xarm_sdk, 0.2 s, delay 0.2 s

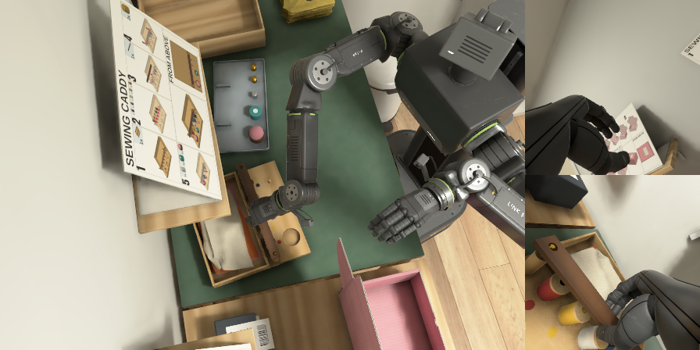R 637 0 88, 3 -25 -97, 99 -9 6, 20, tips 12 21 104, 20 54 106, 5 54 105, -8 36 47, -18 35 43. L 492 242 490, 84 4 -54, -54 -3 -84, 26, tips 13 -20 104, 18 -59 105, 4 -59 105, -11 -60 102, -23 -61 92. Base. Camera 776 379 1458, -14 -33 -93, -87 49 -4
right.set_servo_cartesian([637.5, 0.1, 87.5, 176.6, 14.3, 84.2])
right.set_gripper_position(210)
right.move_thumb(12.1, 21.3, 104.3)
right.move_index(19.8, 54.0, 105.8)
right.move_middle(4.9, 53.7, 105.3)
right.move_ring(-8.3, 36.3, 46.9)
right.move_little(-18.2, 35.2, 42.8)
left.set_servo_cartesian([491.7, 241.7, 490.4, -122.9, -0.2, -87.2])
left.set_gripper_position(276)
left.move_thumb(12.8, -20.2, 104.4)
left.move_index(17.9, -58.7, 105.2)
left.move_middle(3.6, -59.3, 105.2)
left.move_ring(-10.7, -59.7, 102.4)
left.move_little(-23.1, -60.8, 92.1)
base.move(0.0, 0.0, 0.0)

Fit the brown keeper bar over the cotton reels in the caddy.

right.set_servo_cartesian([635.9, -0.1, 85.6, 177.1, 13.6, 83.6])
right.set_gripper_position(53)
right.move_thumb(17.6, 56.2, 88.5)
right.move_index(16.9, 32.7, 96.8)
right.move_middle(4.2, 40.8, 99.4)
right.move_ring(-8.4, 36.5, 46.9)
right.move_little(-17.9, 35.2, 42.7)
left.set_servo_cartesian([491.6, 241.7, 490.4, -122.9, -0.1, -87.2])
left.set_gripper_position(273)
left.move_thumb(12.9, -20.0, 104.4)
left.move_index(17.8, -58.2, 105.4)
left.move_middle(3.6, -59.3, 105.3)
left.move_ring(-10.7, -59.1, 101.7)
left.move_little(-23.0, -60.6, 92.1)
base.move(-0.1, -0.1, 0.0)
